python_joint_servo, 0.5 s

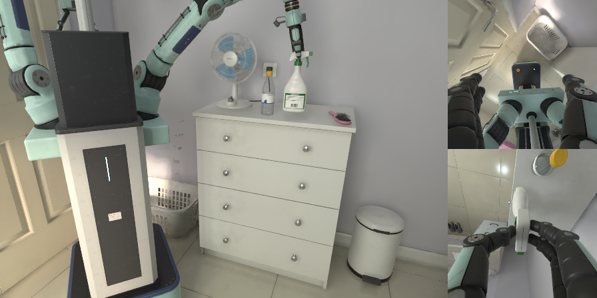R joints -19 -32 -87 56 -77 105 -85, -172 -845 1255, -10 -21 -97, 80 -60 5, 18, tips 0 -21 176, 15 19 178, -15 19 178. L joints -46 16 -8 82 -52 116 90, 444 47 1329, 0 0 -100, 0 -100 0, 152, tips 0 92 177, 15 -91 178, -15 -91 178. Torso joints 546. Camera -1268 -13 1298, 86 -37 -35, -39 -92 0
right.servo_j([-0.327, -0.559, -1.521, 0.985, -1.347, 1.839, -1.481])
right.gripper.move(0.018)
right.move_thumb(0.000, -0.021, 0.176)
right.move_index(0.015, 0.019, 0.178)
right.move_middle(-0.015, 0.019, 0.178)
left.servo_j([-0.807, 0.275, -0.144, 1.438, -0.908, 2.023, 1.568])
left.gripper.move(0.152)
left.move_thumb(0.000, 0.092, 0.177)
left.move_index(0.015, -0.091, 0.178)
left.move_middle(-0.015, -0.091, 0.178)
torso.move(0.546)

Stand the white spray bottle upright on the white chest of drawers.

right.servo_j([-0.588, -0.617, -1.682, 0.833, -1.442, 1.849, -1.473])
right.gripper.move(0.003)
right.move_thumb(0.000, 0.003, 0.165)
right.move_index(0.015, 0.000, 0.170)
right.move_middle(-0.015, 0.000, 0.170)
left.servo_j([-0.805, 0.273, -0.145, 1.441, -0.908, 2.022, 1.566])
